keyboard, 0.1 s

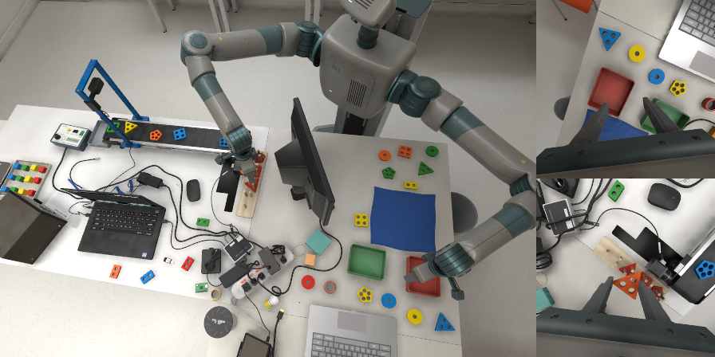R -174 1112 526, -1 100 0, -33 0 94, 57. L 412 1146 143, 0 100 0, -93 0 -37, 80. Base. Camera 1265, -8 91 41, 100 9 0

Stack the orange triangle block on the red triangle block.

R> a2 f15 w1 e1 x10
